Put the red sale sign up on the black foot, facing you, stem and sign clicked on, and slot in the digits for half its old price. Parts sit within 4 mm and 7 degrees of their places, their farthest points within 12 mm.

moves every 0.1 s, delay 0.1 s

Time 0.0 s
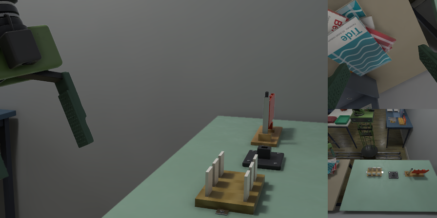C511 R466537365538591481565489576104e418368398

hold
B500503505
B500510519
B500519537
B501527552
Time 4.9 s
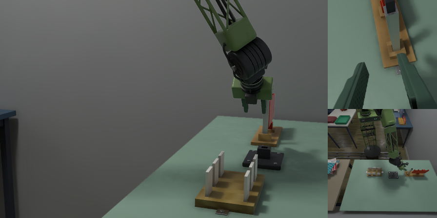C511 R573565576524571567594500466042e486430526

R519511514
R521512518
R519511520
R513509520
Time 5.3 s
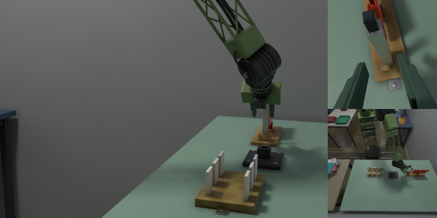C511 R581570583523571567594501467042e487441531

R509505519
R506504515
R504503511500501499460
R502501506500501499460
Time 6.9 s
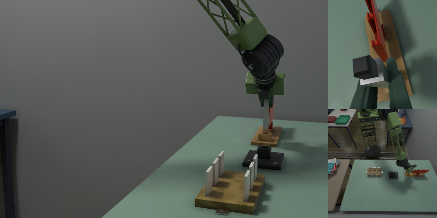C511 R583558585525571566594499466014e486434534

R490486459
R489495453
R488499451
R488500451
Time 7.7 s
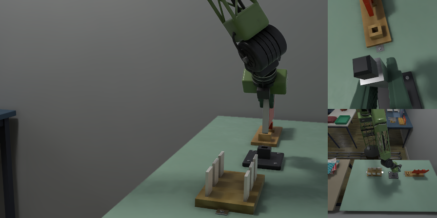C511 R573558545524571566594500466014e485423507

R495512480
R498511491
R499506498
R500503500
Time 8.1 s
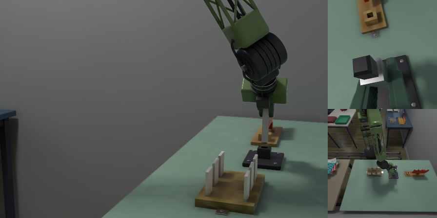C511 R572562542524571566594500466014e485426503

hold
R500500500
R500500500
R500504501
R500509501
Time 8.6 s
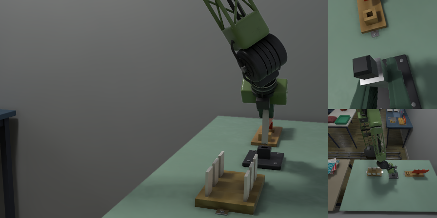C511 R572562542524571566594500466014e485426503

R500512501
R500513500
R500514500
R500516500
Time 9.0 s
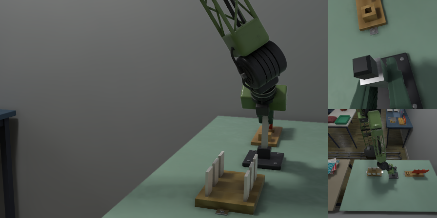C511 R572567542524571566594500466014e487431503

R500515500
R500514500
R501513501
R501516502
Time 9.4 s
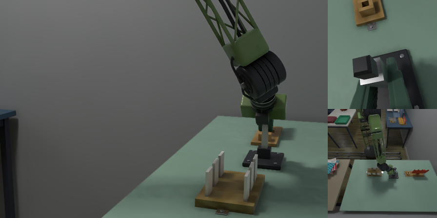C511 R572571542524571567594500466014e488435503

R500517502
hold
hold
R500510500
R500503499
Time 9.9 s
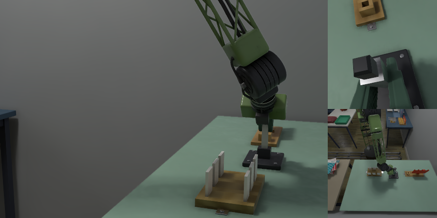C511 R572571542524571567594500466014e487435503

R500500499
R500499499
R500498499
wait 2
R500499498500500500525
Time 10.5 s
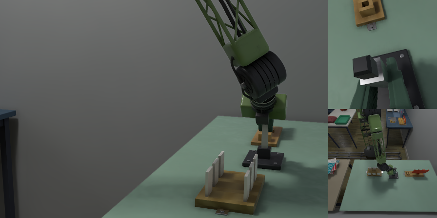C511 R572571542524571567594500466014e487434503

R500500498
hold
hold
hold
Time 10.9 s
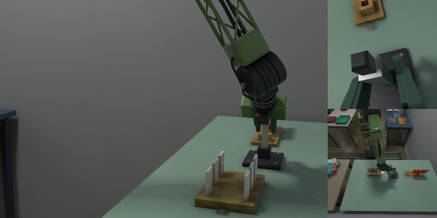C511 R572571541524571567594500466040e487434502

hold
hold
R500495500
R500487500
R499476499
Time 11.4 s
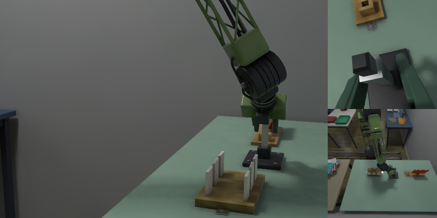C511 R572570541524571567594500466040e487432502

R499468499
R501461506
R504459516
R508471531
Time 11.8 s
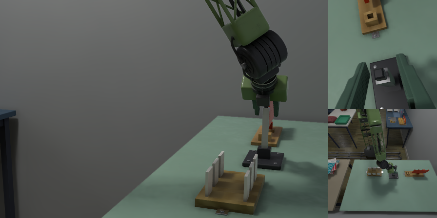C511 R572555543524571567594500466040e483419505

R512486542501500500500
R514495548
R513499549
R513500549
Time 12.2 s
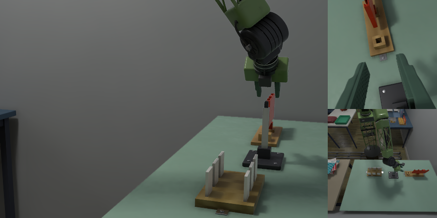C511 R578548562524570567594500466040e484420518

R514502549
R514502549
R513500549501500499500
R513501549
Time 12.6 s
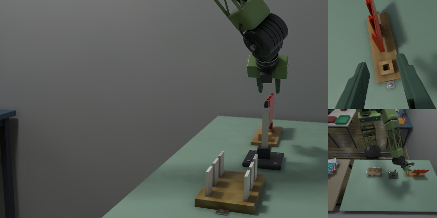C511 R584549583524570567594500466040e484427532

R514502548
R514503549501500500500
R513504547
R513508541
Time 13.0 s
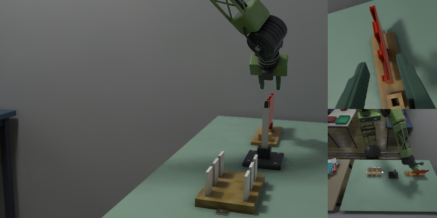C511 R591550607524569568594501466040e485438545

R510510534
R508509523
R505507514
R502503506
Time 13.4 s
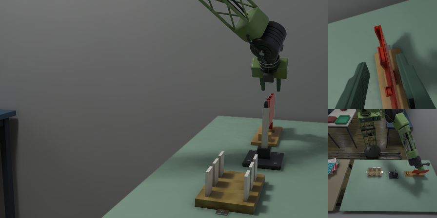C511 R594554618524569568594501466040e485447552

R500502501
hold
hold
R501504501
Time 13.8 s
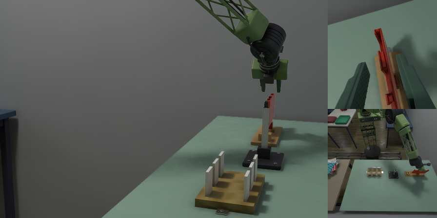C511 R594554619524569568594500466040e485448552

R501509502
R501516504
R502519505
R502519505
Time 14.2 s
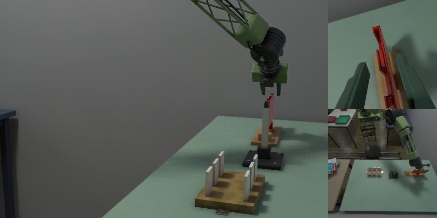C511 R595559620524569568594500466040e485454553

R501518504
R501513503
R501509502500500499460
R501506501
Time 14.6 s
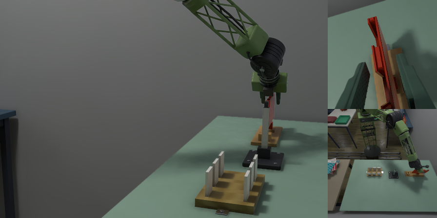C511 R595566622524569568594500466040e486461554

R500503501
hold
hold
hold
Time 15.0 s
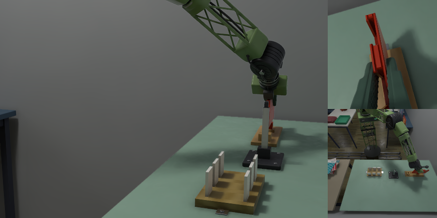C511 R595567622525569568594500466013e486462554

R500494500
R500486500
R499475497
R498467492
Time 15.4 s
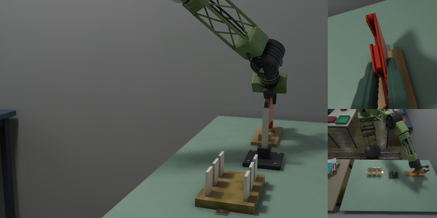C511 R595563622525569568594500466013e485456554

R495463481
R493463470
R491467461
R489471458
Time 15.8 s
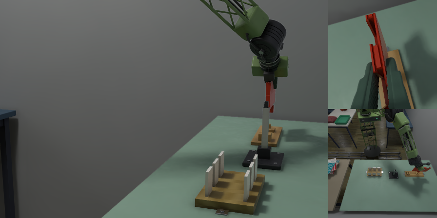C511 R593548612525569568594499466013e484436546

R489472456500500501500
R489472455
R489473455
R489473456
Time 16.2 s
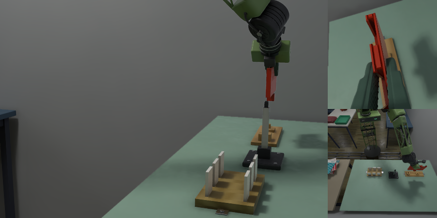C511 R588536593525569568594500466013e482419534

R488475455
R488478453
R486483452
R485488451
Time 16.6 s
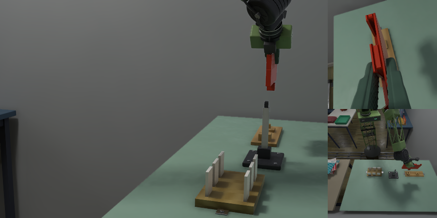C511 R583525572525569568594500466013e478406521

R484493450
R484497451
R485502456
R487507464
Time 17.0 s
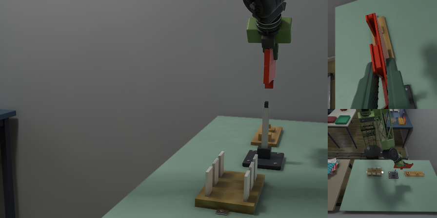C511 R575523551525569568594500466013e476399507

R492510477
R496510489
R498507497
hold
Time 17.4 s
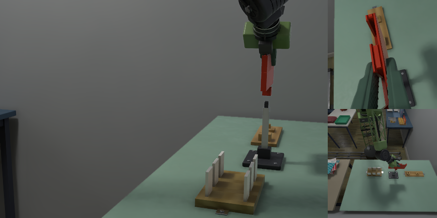C511 R572527542524569568594500466013e476400503

hold
hold
R501504501
R501509501
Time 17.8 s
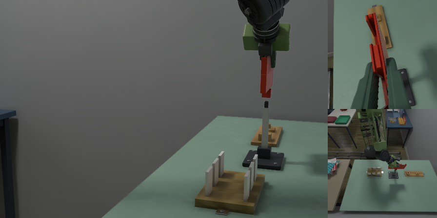C511 R572528542524569568594500466013e476401503

R501513500
R500514500
R500514500
R500514501
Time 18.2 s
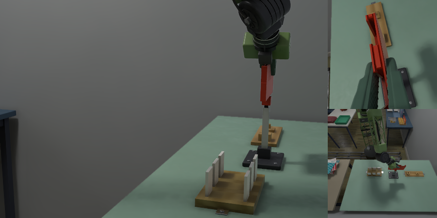C511 R572534543524569568594500466013e478405503

R501513501
R501516501
hold
hold
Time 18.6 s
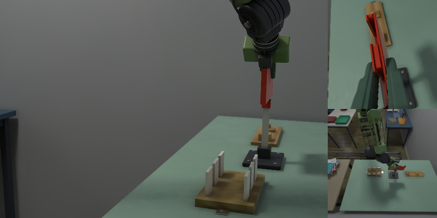C511 R572534543524568569594500466013e479407503

R500510500
R500503499
R500500499
R500498499
hold
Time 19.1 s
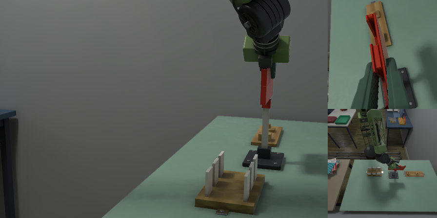C511 R572534543524568569594500466013e478406503

hold
R500499499499500500517
R500500499
hold
hold
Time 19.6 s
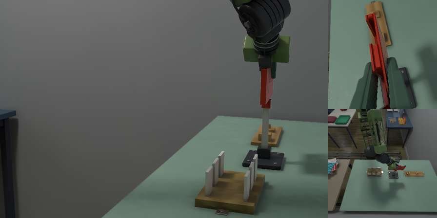C511 R572534542524569568594500466026e478406502

hold
hold
hold
R499495498
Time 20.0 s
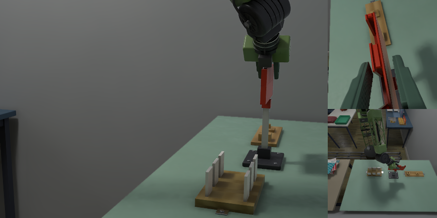C511 R572534542524569568594500466030e478406503

R498488495
R497478491
R496471487
R491473475
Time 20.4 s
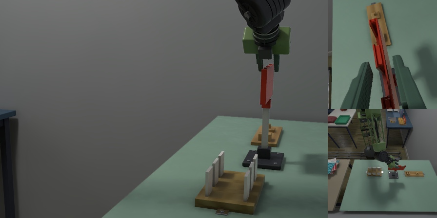C511 R571526539525569568594500466030e475399500

R486481462
R484491453
R483500452499500501500
R483508453498500501500
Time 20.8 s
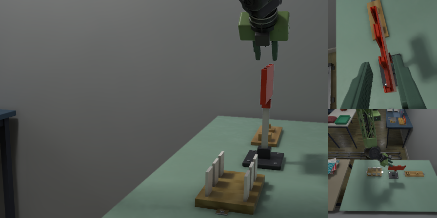C511 R564521520524570568594500466030e471392488

R484514454
R486523457499500501500
R487532462498500501500
R488538467
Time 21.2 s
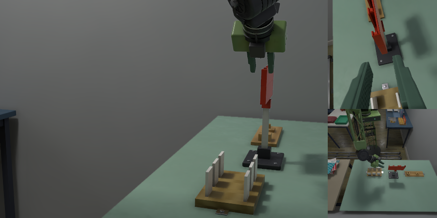C511 R557532499524571566594500466030e471396476

R489541470498500500500
R491542471
R491543472499500501500
R491544473498500501500
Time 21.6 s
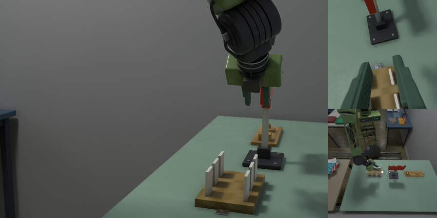C511 R553549488523572565594500466030e474409466

R491544476
R493540482
R496535488
R498526494
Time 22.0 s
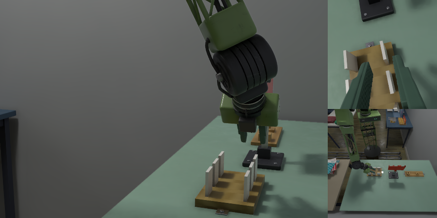C511 R550566480523573564594500466030e476422459

R498516497
R499507499
hold
hold
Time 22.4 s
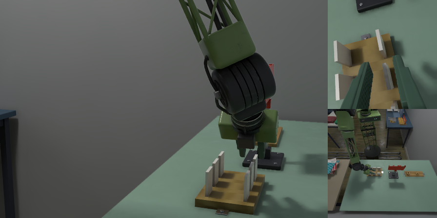C511 R550571479523573564594500466030e477426458

R500500500
R500501500
R500504500
R500509500
R500514500
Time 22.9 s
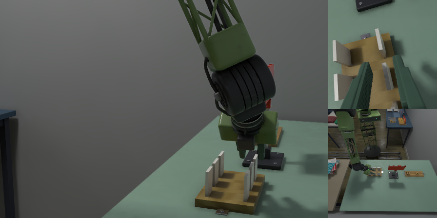C511 R550573479523574564594500466030e478428458

R501516500
R501514499
R500511499500500500470
R500507500
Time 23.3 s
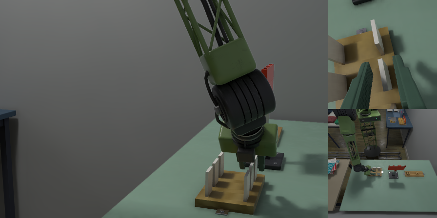C511 R550579479523573564594500466027e479433457

R500503500
R500501500
hold
hold
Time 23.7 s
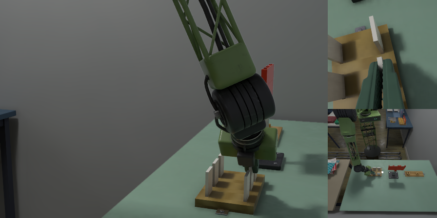C511 R550580479523573564594500466005e479434457

R500494500
R500487500
R500475501
R501466502
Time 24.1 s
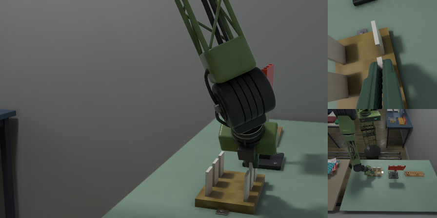C511 R550574479523573564594500466004e478429458

R503457507
R503454512
R506453518
R508453522
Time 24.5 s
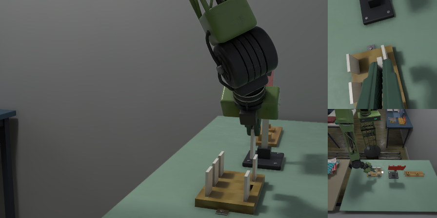C511 R552554484523574564594500466004e474412463

R508454524
R508454524
R509454525
R509454526
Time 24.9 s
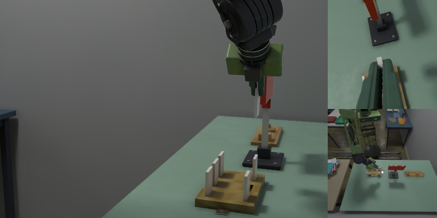C511 R555534495523574564594500466004e470397472

R509455525
R509456526
R511460531
R513466537
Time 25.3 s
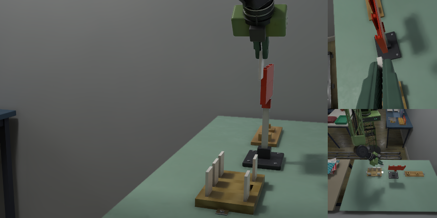C511 R560515507523574564594500466004e466385482

R515478543
R517488547
R518496549
R517499549
